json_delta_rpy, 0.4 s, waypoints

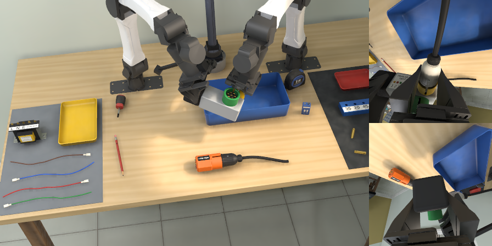R 320 -100 174, 19 46 -87, -91 42 2, 57. L 298 44 152, 6 -33 -94, 51 82 -26, 41. Camera 1383 -205 1250, -66 4 -75, 12 99 -6

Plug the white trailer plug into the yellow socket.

{"right": {"position": {"x": 3.7, "y": 2.7, "z": 2.7}, "rotation": {"roll": -0.9, "pitch": -1.5, "yaw": 1.7}, "grip": 0.61}, "left": {"position": {"x": -0.3, "y": -0.4, "z": 1.1}, "rotation": {"roll": 0.2, "pitch": 0.9, "yaw": 4.0}, "grip": 0.41}}
